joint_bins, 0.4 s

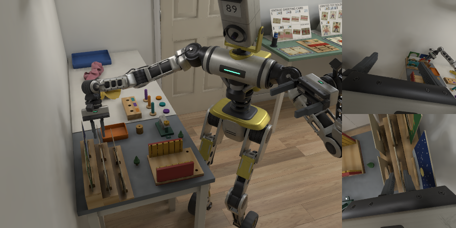R joints 48 49 -25 70 -108 91 -51, 544 -387 155, 24 33 -91, 80 -59 0, 24. L joints 38 53 25 121 -87 86 1, 408 299 500, 76 -61 -23, -62 -78 1, 110. Torso joints 425. Base. Camera 1161 445 919, -67 -49 -55, -59 81 0

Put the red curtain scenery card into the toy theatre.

128 128 128 127 129 128 127 0 128 128 128 128 128 128 128 255 128 128 128 128
